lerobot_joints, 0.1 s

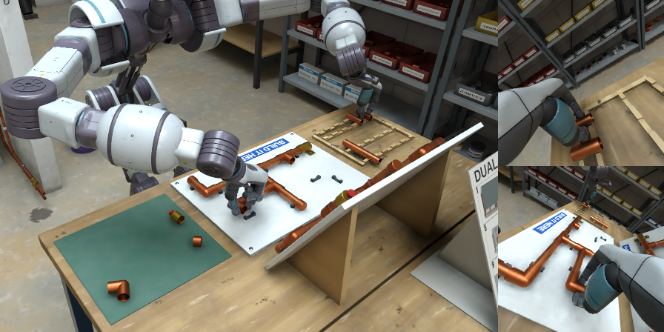R joints 130 45 -98 85 124 -66 -55, 791 -164 836, -8 -3 -100, 3 100 -3, 10, tips 23 36 153, 24 76 155, 9 56 78. L joints 150 70 -122 112 67 -104 133, 657 518 829, 0 0 -100, 6 -100 0, 9, tips 21 -37 153, 23 -79 155, 9 -54 93. Torso joints 274. Base. Camera 1481 -783 1607, -61 55 -57, 65 76 4
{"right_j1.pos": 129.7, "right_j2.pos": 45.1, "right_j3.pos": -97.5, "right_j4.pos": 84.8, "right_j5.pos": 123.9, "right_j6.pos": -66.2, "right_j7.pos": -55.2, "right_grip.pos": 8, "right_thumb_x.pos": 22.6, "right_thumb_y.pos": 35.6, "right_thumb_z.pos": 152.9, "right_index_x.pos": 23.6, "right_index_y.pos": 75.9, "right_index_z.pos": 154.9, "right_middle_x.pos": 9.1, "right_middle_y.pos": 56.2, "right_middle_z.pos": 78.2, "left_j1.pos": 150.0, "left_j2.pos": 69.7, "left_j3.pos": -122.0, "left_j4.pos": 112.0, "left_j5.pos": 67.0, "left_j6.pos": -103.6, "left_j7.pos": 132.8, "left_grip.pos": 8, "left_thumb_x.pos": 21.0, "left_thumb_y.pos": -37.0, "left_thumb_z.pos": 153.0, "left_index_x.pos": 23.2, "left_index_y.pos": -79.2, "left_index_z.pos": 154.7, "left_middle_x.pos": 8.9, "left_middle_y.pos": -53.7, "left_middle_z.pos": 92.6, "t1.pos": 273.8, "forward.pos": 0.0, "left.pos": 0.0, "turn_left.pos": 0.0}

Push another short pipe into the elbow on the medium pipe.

{"right_j1.pos": 129.8, "right_j2.pos": 46.8, "right_j3.pos": -97.7, "right_j4.pos": 87.3, "right_j5.pos": 124.6, "right_j6.pos": -62.3, "right_j7.pos": -57.1, "right_grip.pos": 0, "right_thumb_x.pos": 24.7, "right_thumb_y.pos": 52.0, "right_thumb_z.pos": 148.8, "right_index_x.pos": 26.6, "right_index_y.pos": 59.3, "right_index_z.pos": 149.9, "right_middle_x.pos": 9.1, "right_middle_y.pos": 55.6, "right_middle_z.pos": 78.8, "left_j1.pos": 150.3, "left_j2.pos": 69.8, "left_j3.pos": -121.8, "left_j4.pos": 112.1, "left_j5.pos": 67.1, "left_j6.pos": -103.8, "left_j7.pos": 132.6, "left_grip.pos": 3, "left_thumb_x.pos": 21.0, "left_thumb_y.pos": -39.7, "left_thumb_z.pos": 153.0, "left_index_x.pos": 23.2, "left_index_y.pos": -75.3, "left_index_z.pos": 154.7, "left_middle_x.pos": 8.9, "left_middle_y.pos": -53.8, "left_middle_z.pos": 92.2, "t1.pos": 271.4, "forward.pos": 0.0, "left.pos": 0.1, "turn_left.pos": 0.0}
